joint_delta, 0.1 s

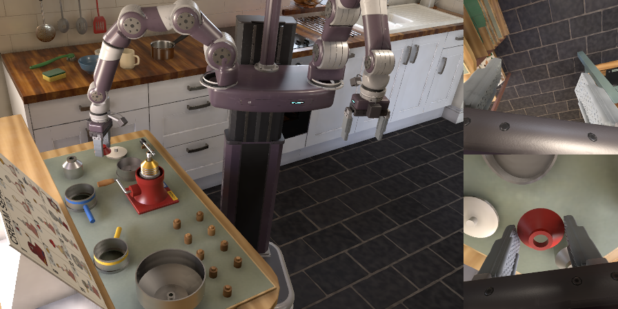R joints 91 47 38 75 -1 19 15, 54 -598 110, 0 -2 -100, 97 -26 0, 57. L joints 2 13 14 112 0 41 -2, 403 197 363, 0 0 -100, 0 100 0, 94. Torso joints 924. Base. Camera 1521 -371 1012, -84 14 -53, 12 99 6

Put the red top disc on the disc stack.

R454388528601503491543491 L499500500500500500500500 B500500500
